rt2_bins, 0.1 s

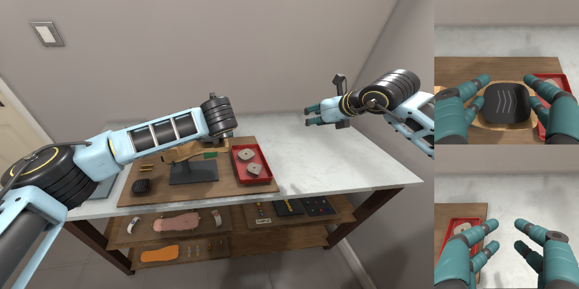R 578 -382 250, 72 0 -69, 0 -100 0, 21, tips 19 -19 131, 19 19 131, -19 19 131, -19 -19 131. L 600 -47 206, 73 0 -68, 0 -100 -1, 45, tips 19 31 131, 19 -31 131, -19 -41 132, -19 41 132. Base. Camera 139 -11 535, 76 -8 -64, -11 -99 0

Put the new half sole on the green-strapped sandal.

0 128 128 128 128 128 128 206 128 128 128 128 128 128 128 128 128 128 128 128 128 128 128 128 128 128 151 128 128 128 128 128 128 128 128 128 128 128 128 128 128 128
